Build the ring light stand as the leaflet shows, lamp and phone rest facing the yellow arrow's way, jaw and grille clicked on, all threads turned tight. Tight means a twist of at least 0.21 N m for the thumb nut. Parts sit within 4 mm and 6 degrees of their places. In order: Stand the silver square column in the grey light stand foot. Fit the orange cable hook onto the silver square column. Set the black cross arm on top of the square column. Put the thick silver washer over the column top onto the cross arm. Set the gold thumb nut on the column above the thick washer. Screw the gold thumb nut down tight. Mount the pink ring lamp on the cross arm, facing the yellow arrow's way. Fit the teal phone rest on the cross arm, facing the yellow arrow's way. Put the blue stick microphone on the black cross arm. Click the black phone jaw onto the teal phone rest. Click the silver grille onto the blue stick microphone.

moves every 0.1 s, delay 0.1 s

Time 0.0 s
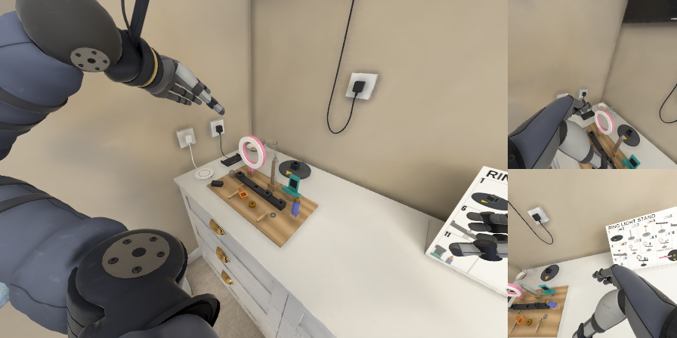C535 R578551287452563561585517550096t515488623i521606624m504606625r487607622l472604602e627563198 L478521351564566540544512411096t515512623i521394624m504394625r487393622l472396602e391535299 E546534

hold
R500498500 L500498500
R500494500e500494500 L500494500e500494500
R500489500e500489500 L500489500e500489500
R500484500e500484499 L500484499e500484500
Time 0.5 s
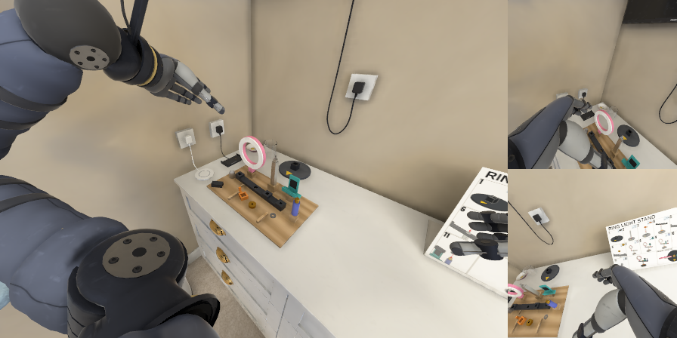C535 R578551287451563561585517550096t515488623i521606624m504606625r487607622l472604602e627563198 L478521351564566540545511411096t515512623i521394624m504394625r487393622l472396602e391536299 E546534

R500480500e500480500 L500480499e500480500
R500475499e500477501 L500475500e501477500
R500476499e500478502 L500476500e501478500
R500479500e500480501 L500480500e500480500
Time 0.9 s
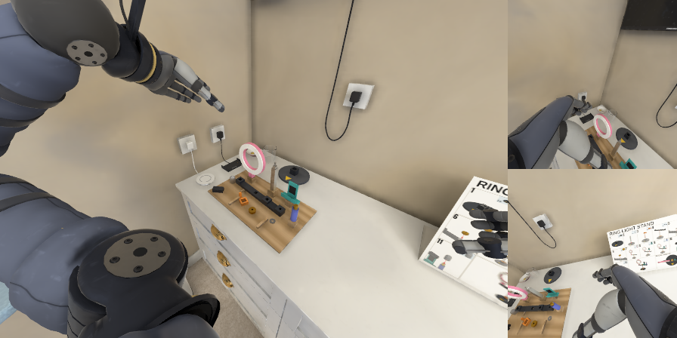C535 R578549287452563561585516550096t515488623i521606624m504606625r487607622l472604602e627562198 L478519351564566540544512411096t515512623i521394624m504394625r487393622l472396602e391535299 E546534

R500481500e500480500 L500480500e500480500
R500481500e500481500 L500480500e500480500
R500480500e500480500 L500480500e500480500
R500481500e500480500 L500481500e500481500
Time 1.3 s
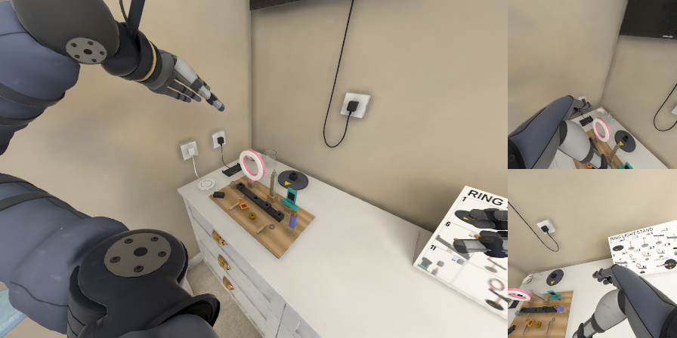C535 R578549287452563561585517550096t515488623i521606624m504606625r487607622l472604602e627563199 L478519351564566540544512411096t515512623i521394624m504394625r487393622l472396602e391535299 E546534

R500482500e500482499 L500482500e500482500
R500481500e500481500 L500480500e500481500
R500481500e500481500 L500480500e500481500
R500482500e500482500 L500482500e500482500
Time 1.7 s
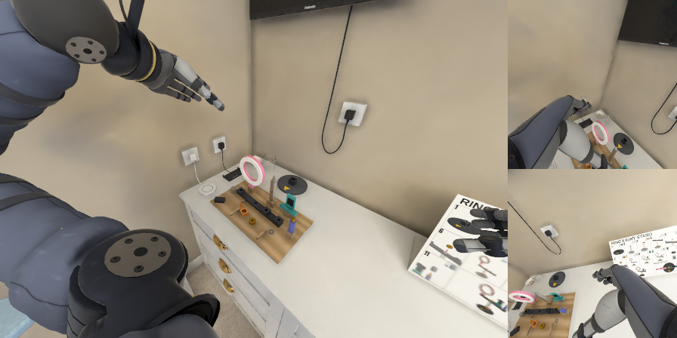C535 R578549287452563561585517550096t515488623i521606624m504606625r487607622l472604602e627561199 L478519352564566540544512411096t515512623i521394624m504394625r487393622l472396602e391534299 E546534

R500483500e500483500 L500483500e499483500
R500481500e500481500 L500481499e500481500
R500480499e500480500 L500480499e500480500
R500480499e500480500 L500480500e500480500
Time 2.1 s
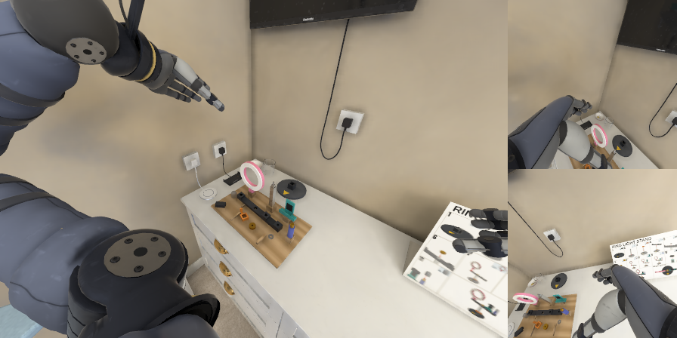C535 R578549288452563561585517550096t515488623i521606624m504606625r487607622l472604602e627561199 L478519351564566540544512411096t515512623i521394624m504394625r487393622l472396602e391534299 E546534

R500481500e500481500 L500481500e500481500
R500481500e500481500 L500481500e500482500
R500483500e500482500 L500483500e500483500
R500484500e500484499 L500484500e499484500
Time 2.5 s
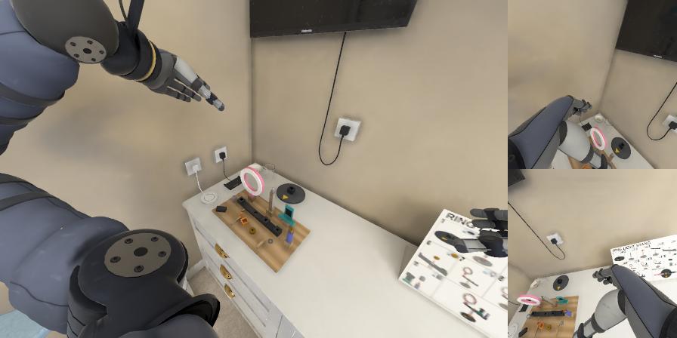C535 R578549287452563561585517550096t515488623i521606624m504606625r487607622l472604602e627562199 L478519351564566540544512411096t515512623i521394624m504394625r487393622l472396602e391535299 E546534

R500487500e500485498 L500487500e499485500
R500492500e500490498 L500492500e499490500
hold
hold
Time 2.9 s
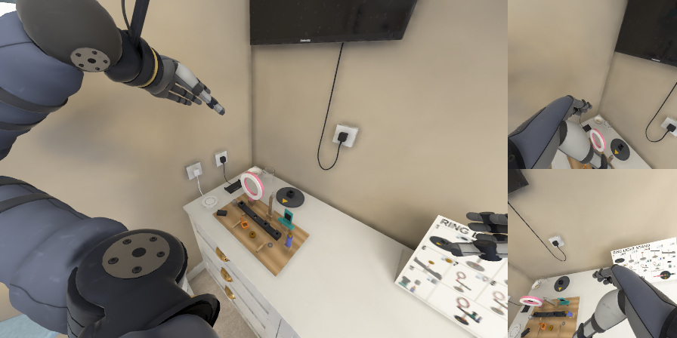C535 R578551287452563561585517550096t515488623i521606624m504606625r487607622l472604602e627563198 L478521351564566540544512411096t515512623i521394624m504394625r487393622l472396602e391535299 E546534

hold
hold
hold
R503498496500501500500 L500503503
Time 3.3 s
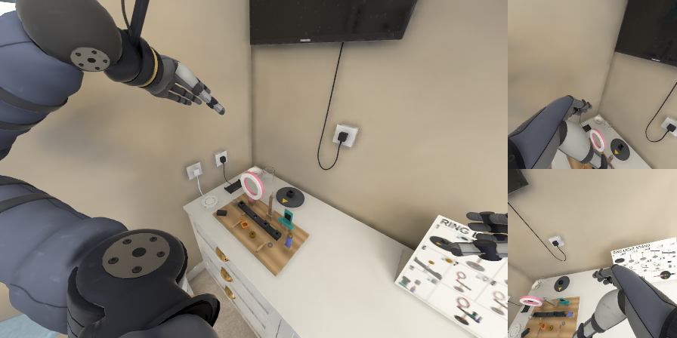C535 R578551287452563561585517550096t515488623i521606624m504606625r487607622l472604602e627562198 L478521352564566540544512411096t515512623i521394624m504394625r487393622l472396602e391535299 E546534

R507496492500502499500 L501508509500500499500
R515497484499505498500 L502519519499500498500
R524499477498507498500 L502531528498499498500
R529501471498508498500 L502538532498499498500
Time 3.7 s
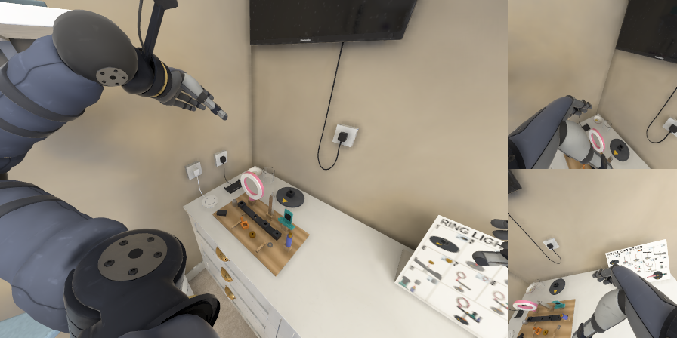C535 R583550282456564563588515545096t515488623i521606624m504606625r487607622l472604602e627562193 L479527358565565540545510411096t515512623i521394624m504394625r487393622l472396602e391538301 E546534

R531505469498509498500 L502540534499499498500
R526514473498510497500 L503542532499498497500
R519522480498509497500 L503545530498498497500
R512520488499506499500 L503547528498498498500
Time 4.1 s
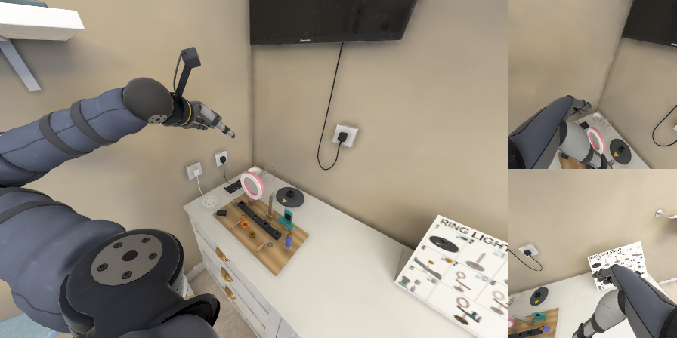C535 R596555270468567567594513532096t515488623i521606624m504606625r487607622l472604602e625563175 L481546373567563539546505411096t515512623i521394624m504394625r487393622l472396602e390543302 E546534

R506513494499503499500 L503549526498498498500
R502506498 L504548522499499498500
R501502499500501500500 L504544517499499498500
L503532511499499498500
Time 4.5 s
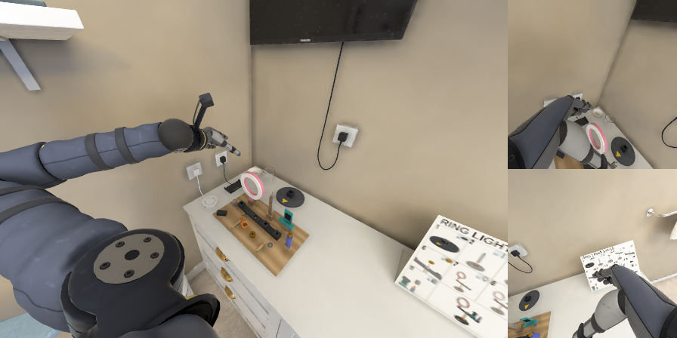C535 R598560268471568567595512528096t515488623i521606624m504606625r487607622l472604602e623564167 L482567383568562538547502412096t515512623i521394624m504394625r487393622l472396602e391544304 E546534

R500499500 L501519506
L500509502
hold
hold
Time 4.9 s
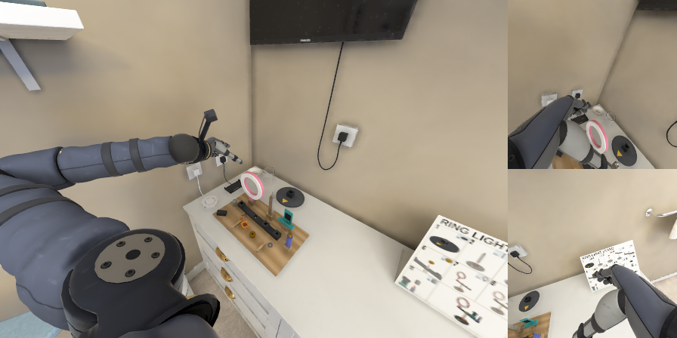C535 R598560268472568568595512527096t515488623i521606624m504606625r487607622l472604602e623564167 L483574385569561538548501412096t515512623i521394624m504394625r487393622l472396602e391545306 E546534

hold
B498500503
B493500513
B486500527
L496499499 B478499541
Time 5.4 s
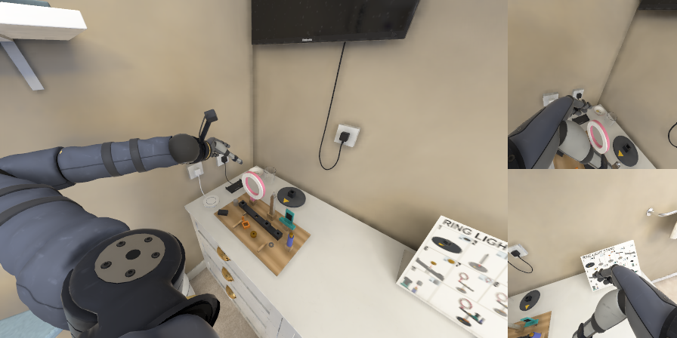C535 R598560268472568568595513527096t515488623i521606624m504606625r487607622l472604602e622564167 L483574385569562538548501412096t515512623i521394624m504394625r487393622l472396602e391545306 E546534

L495499498500499499500 B472499553
R495498499 L495499498 B467498561
B463498567
B461497571
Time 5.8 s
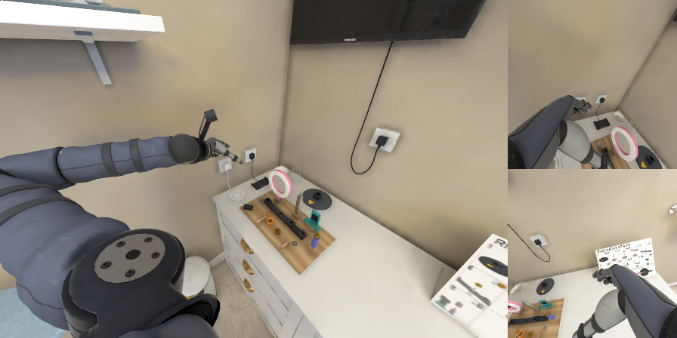C535 R598560268472568568595512527096t515488623i521606624m504606625r487607622l472604602e623564168 L483574385569561539549500413096t515512623i521394624m504394625r487393622l472396602e392545306 E546534

L500499498 B461497571
R500500499500499500500 B463498568
B466498562
B470498556
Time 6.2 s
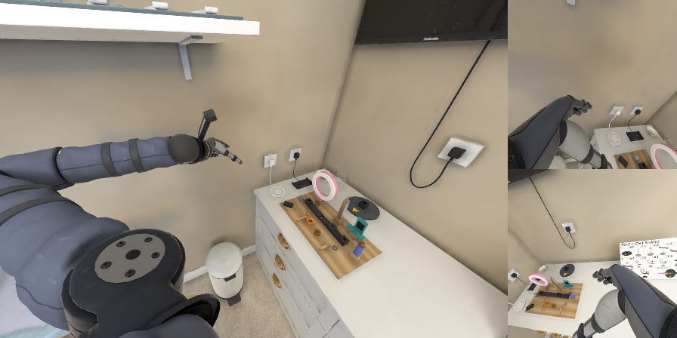C535 R598559268471568567595512528096t515488623i521606624m504606625r487607622l472604602e624564168 L483574385569561539549500413096t515512623i521394624m504394625r487393622l472396602e392545306 E546534

R503501500 L503500501 B475499545
B481499532
B489499520
R503501500 L503500501 B497500509
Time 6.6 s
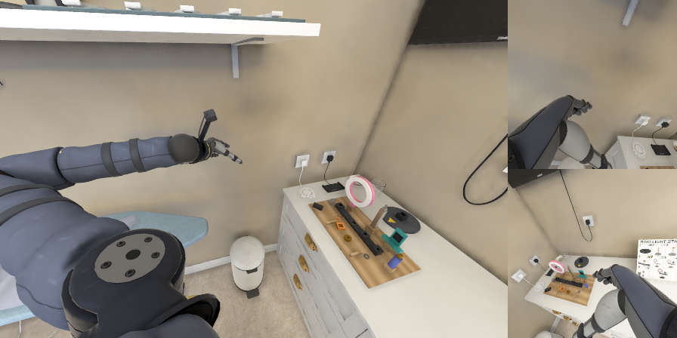C535 R598560268471568567595512528096t515488623i521606624m504606625r487607622l472604602e624565168 L483574385569561539549500413096t515512623i521394624m504394625r487393622l472396602e392545306 E546534

R503501500500501500500 L505500502 B505500508
R503501501 L504501502 B512500519
R502501503 B518500533
L499501502 B524501545
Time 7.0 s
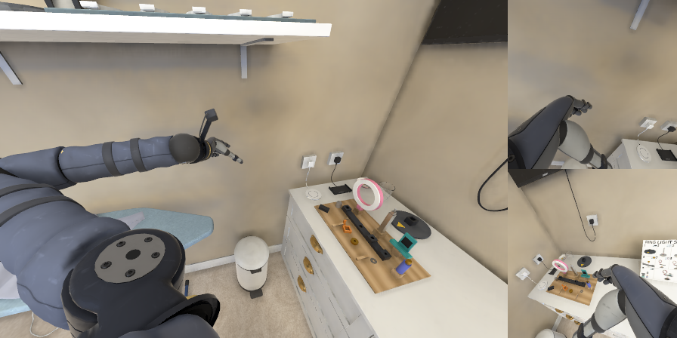C535 R598560268472568568595512527096t515488623i521606624m504606625r487607622l472604602e623564168 L483574386569561539549500413096t515512623i521394624m504394625r487393622l472396602e392545307 E546534

L498501501 B530501555
B535502562
R501500502 B538502568
B541502572
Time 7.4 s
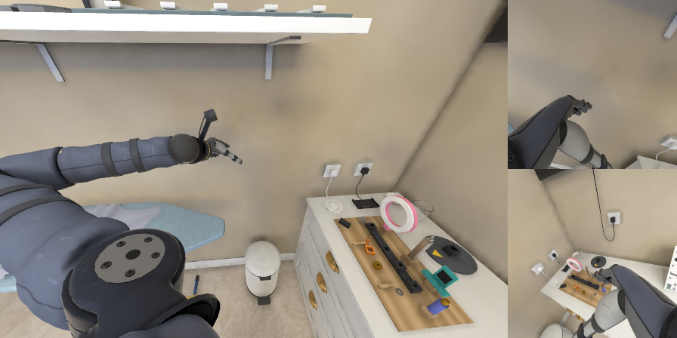C535 R598560268472568568595512527096t515488623i521606624m504606625r487607622l472604602e623564168 L483574385569561539549500413096t515512623i521394624m504394625r487393622l472396602e392545307 E546534

L499500501 B542503575
B543503578
R498500501500499500500 B542503575
B540503570
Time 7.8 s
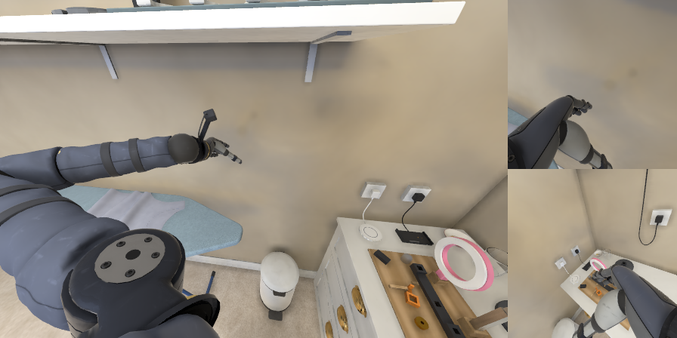C535 R598560268472568568595512527096t515488623i521606624m504606625r487607622l472604602e626564174 L482574385569561539549500413096t515512623i521394624m504394625r487393622l472396602e390545305 E546534

B537502565
B533502557
L500500499 B527502549
B521501539
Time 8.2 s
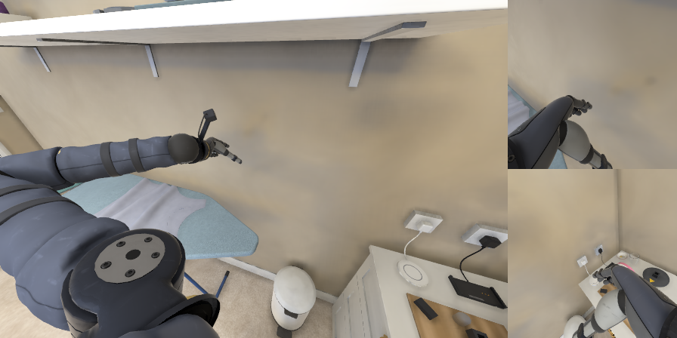C535 R598560268471568567595513528096t515488623i521606624m504606625r487607622l472604602e622565167 L482574385569561538549500413096t515512623i521394624m504394625r487393622l472396602e391545305 E546534

B515501525
R499499497500501500500 B509501514
R500499496 L501498498
hold
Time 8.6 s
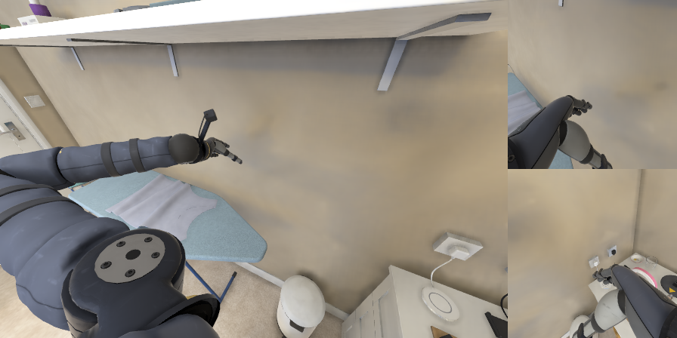C535 R598560268471568567595513528096t515488623i521606624m504606625r487607622l472604602e623564168 L483574385569561538549500413096t515512623i521394624m504394625r487393622l472396602e391545305 E546534

hold
hold
hold
hold
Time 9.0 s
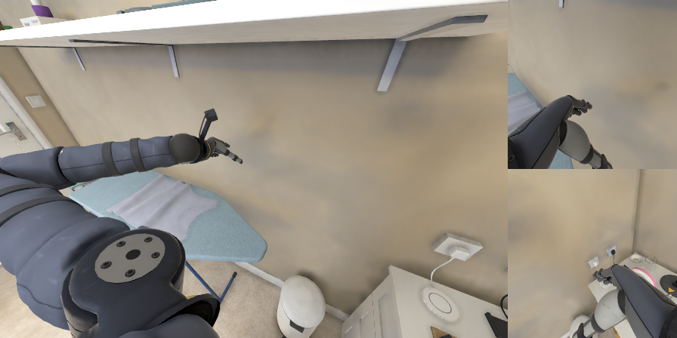C535 R598560268472568567595513527096t515488623i521606624m504606625r487607622l472604602e623564168 L483574386569561539549500413096t515512623i521394624m504394625r487393622l472396602e392545307 E546534

hold
L500500499500501500500
hold
hold
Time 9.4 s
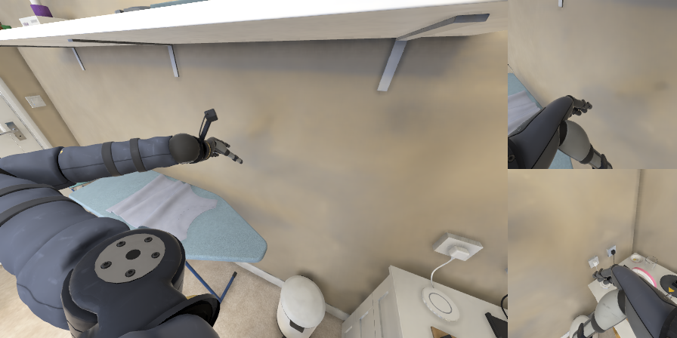C535 R598560268472568567595513527096t515488623i521606624m504606625r487607622l472604602e623564167 L483574385569561538548500412096t515512623i521394624m504394625r487393622l472396602e391545306 E546534

B500500500 E495501
E478504
E451508
E420514
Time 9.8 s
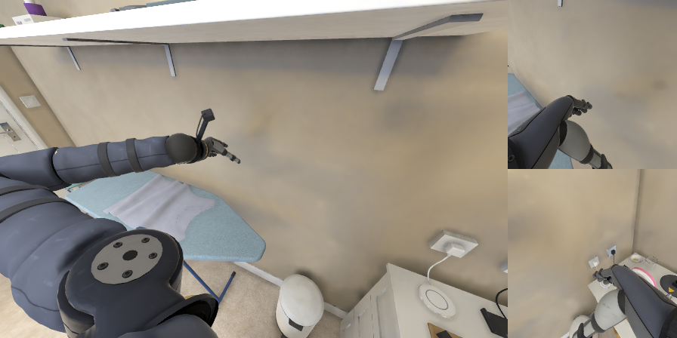C535 R598560269471568567595513529096t515488623i521606624m504606625r487607622l472604602e624564169 L481574385569561539549500413096t515512623i521394624m504394625r487393622l472396602e391545305 E545535

E391519
E367523
E351525
E343526
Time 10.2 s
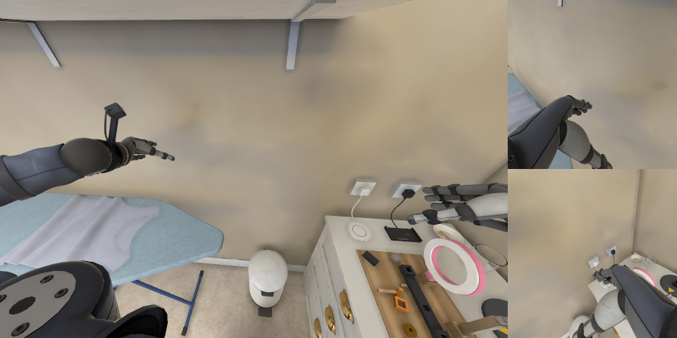C539 R572558307445568548574513566096t515488623i521606624m504606625r487607622l472604602e638563227 L417572362546561564582500442096t515512623i521394624m504394625r487393622l472396602e369543251 E520539

E344526
E354525
E372522
E397518
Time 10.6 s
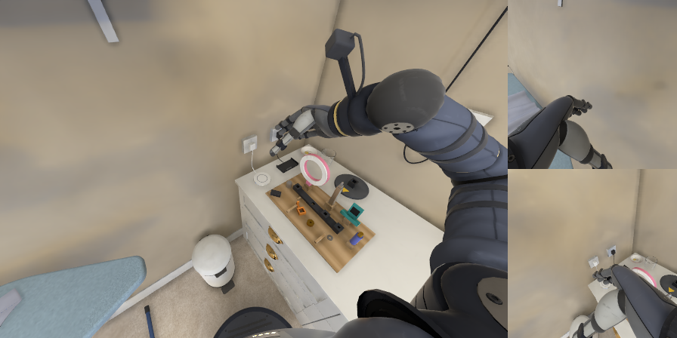C546 R508556335427568502515513598096t515488623i521606624m504606625r487607622l472604602e609561315 L353570280495561579600500507096t515512623i521394624m504394625r487393622l472396602e386541163 E481545

E428512
E460507
hold
hold
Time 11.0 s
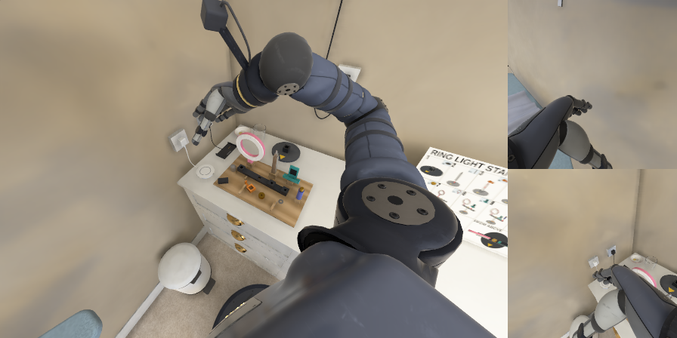C550 R470555331431568476478513597096t515488623i521606624m504606625r487607622l472604602e571559350 L346569223466561571590500543096t515512623i521394624m504394625r487393622l472396602e419540127 E459549

hold
hold
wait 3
R499501498499500500500
R498502495496499501500
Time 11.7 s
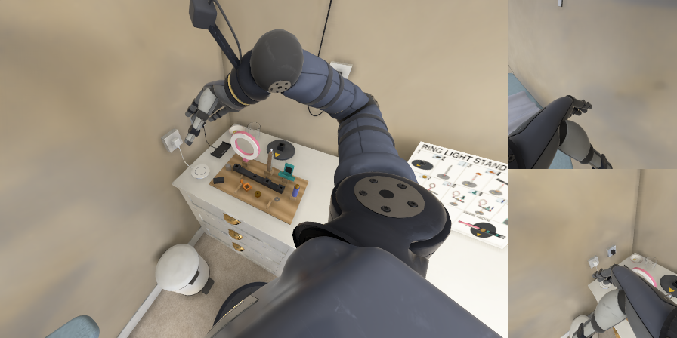C550 R468555330432568474476513596096t515488623i521606624m504606625r487607622l472604602e569559351 L346569220465561571589500545096t515512623i521394624m504394625r487393622l472396602e421540125 E458549

R496503491491499503500
R494504487487499504500
R493506483483498504500
R492506479479498505500e497514499
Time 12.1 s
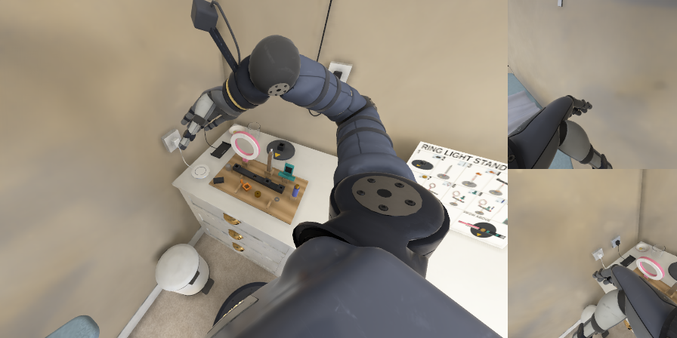C550 R465556325429560463474526593096t515488623i521606624m504606625r487607622l472604602e568561351 L346569220465561571589500545096t515512623i521394624m504394625r487393622l472396602e421540125 E458549

R491505476474498505500e496517499
R492503473470498505500e499518498
R493500471466499505500e498519496
R494497471461500505500e499522494
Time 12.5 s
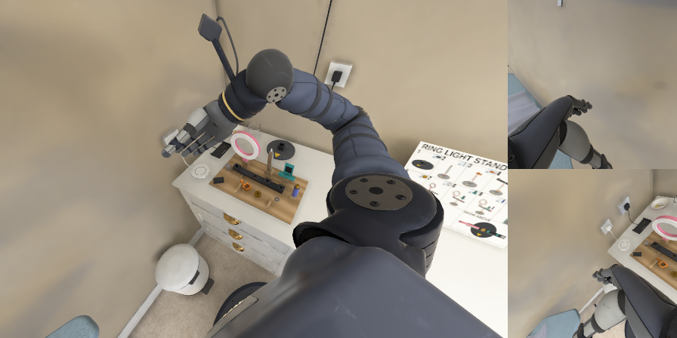C550 R462557315427538443469555577096t515488623i521606624m504606625r487607622l472604602e567568350 L346569220465561571589500545096t515512623i521394624m504394625r487393622l472396602e421540125 E458549

R496494473457501503500e501524493
R497490476453501501500e501526492
R498486480449501500500e503528489
R500483487445502498500e505529486
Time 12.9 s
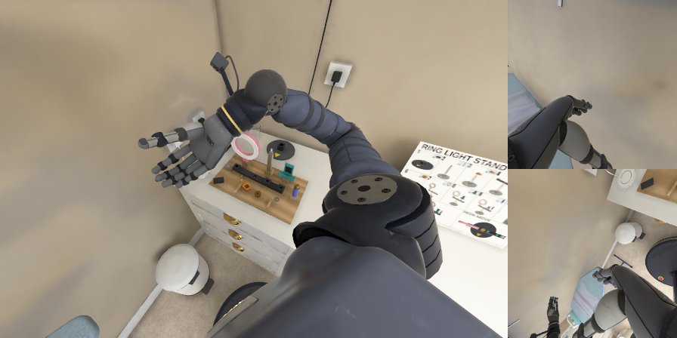C550 R460552301425486436466592519096t515488623i521606624m504606625r487607622l472604602e567578348 L346569220465561571589500545096t515512623i521394624m504394625r487393622l472396602e421540125 E458549

R502482494443502496500e508529484
R503482503440502495500e509530481
R504483512438502493500e510530478
R505486521436500492500e511529475
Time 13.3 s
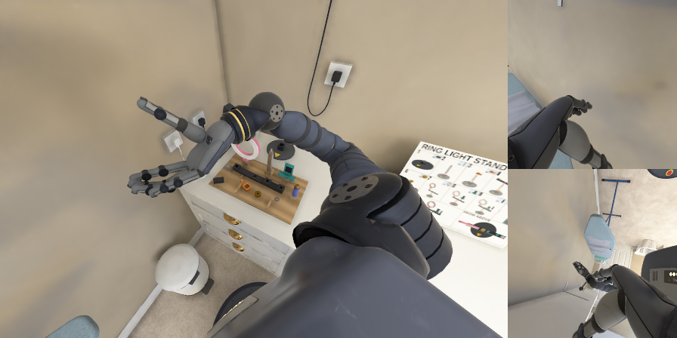C550 R460543300421449465471581449096t515488623i521606624m504606625r487607622l472604602e570591341 L346569220465561571589500545096t515512623i521394624m504394625r487393622l472396602e421540125 E458549

R506490530435499493500e513528472
R508496538435499493500e515526470
R511504543434499494500e516524467
R513511547434499496500
